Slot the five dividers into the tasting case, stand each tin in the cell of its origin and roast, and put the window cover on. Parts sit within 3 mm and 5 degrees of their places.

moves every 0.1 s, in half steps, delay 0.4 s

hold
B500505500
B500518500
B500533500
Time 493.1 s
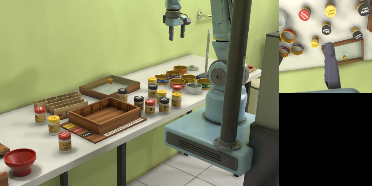C520 R540596666500600500433500425072e572508601

B500543500
B500544500
B500538500
B500526500
hold
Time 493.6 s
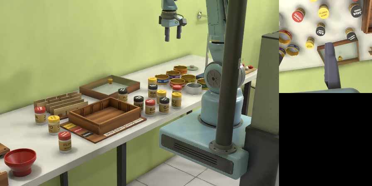C520 R533596659500600500433500425072e567508595

hold
hold
hold
hold
hold
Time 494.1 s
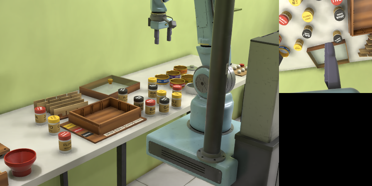C520 R524596648500600500433500425072e556508583

hold
R482510501500508500500
R462522503500518500460
R438536507500528500460
R427542508500536500460
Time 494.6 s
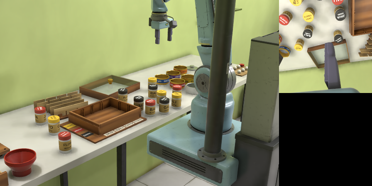C520 R524596649500600500433500425072e557508583

R421544509500538500460
R418546506500538500465
R421546506500538500500
R420546507502538501500
R420546507502538501500
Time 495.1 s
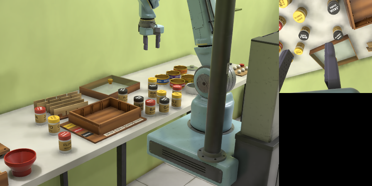C520 R510604650500600500417500444047e548511589

R421544509500538500500
R420546507500538500500
R420546507500538500500
R420546507502538501500
R421546509502538501500
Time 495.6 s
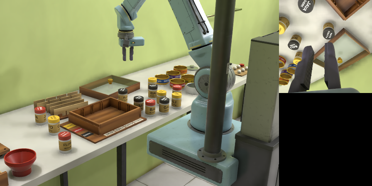C520 R487617651500600500403500477018e530519596

R423544507500538500500
R420546507500538500500
R418546506502538501500
R420546507500538503500
R420546507500538503500
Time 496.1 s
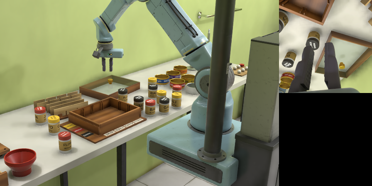C520 R465630653501600500401501513018e511532600

R421548509500538500500
R420546507500538500500
R421544509502538501500
R421544509502538501500
R428540506500534500500
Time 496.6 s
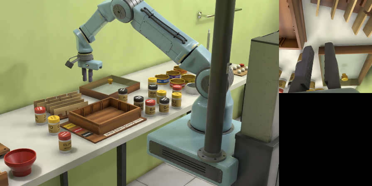C520 R443643655500600500412500548018e493551602

R447532506499524502500
R468520505500514503500
R487506503502508501500
hold
R499500502
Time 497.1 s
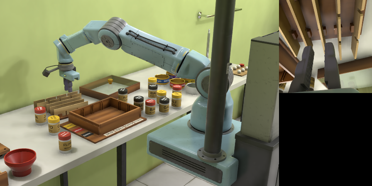C520 R422655656501600500434501575018e481577605

hold
hold
hold
hold
R499500514
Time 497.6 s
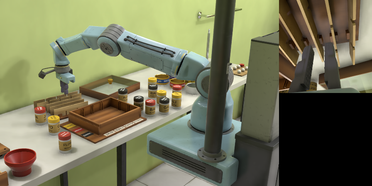C520 R419656657500600501438500578018e480584606

R497502526499500502500
R497514526
R496526517
R498540509
R502546504
R501536498
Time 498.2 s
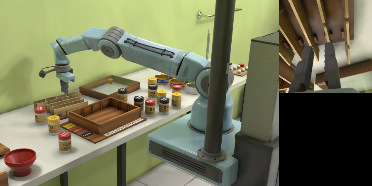C520 R419657660500600500438500578018e481587609

R502522494
hold
R501502498
hold
R500500500500500500482
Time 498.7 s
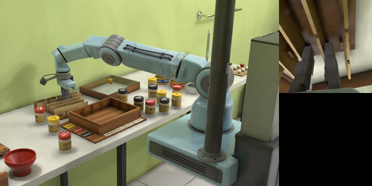C520 R419666662500600500438500578018e481595612

hold
hold
hold
hold
hold
R500490500
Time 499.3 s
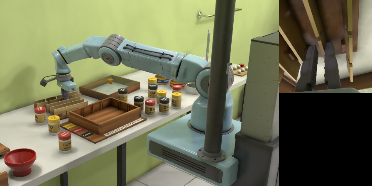C520 R419667661500600500438500578006e480594612

R500472500
R505446497500498500500
R515422491
R528422484500498500500
R544444474497496500500
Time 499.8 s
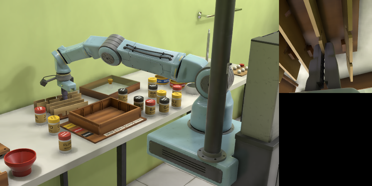C520 R419667661500600500438500578003e480594612

R553464466497494500500
R564476462499494502500
R572490455499494502500
R579498453498494499500
R585500448498492499500
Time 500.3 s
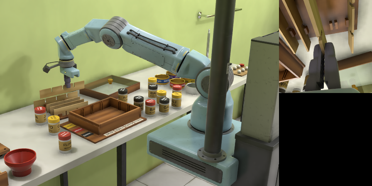C520 R425650658499600499436500577003e483574605

R594500444497490500500
R595500443496490502500
R587506449497492500500
R574518456498494499500
R553528469498496499500
